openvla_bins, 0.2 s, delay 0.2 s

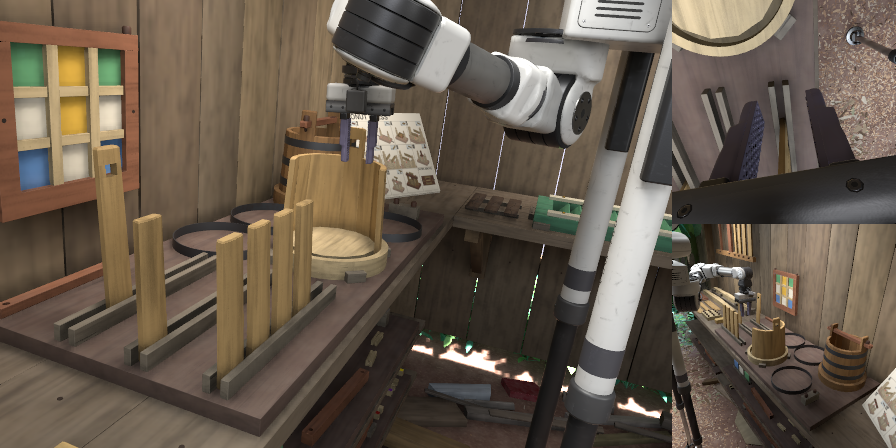R 38 -121 965, -5 96 27, 97 12 -23, 33. Base. Camera 430, 10 -95 -29

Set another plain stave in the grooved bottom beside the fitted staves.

109 136 92 128 134 129 77 128 128 128
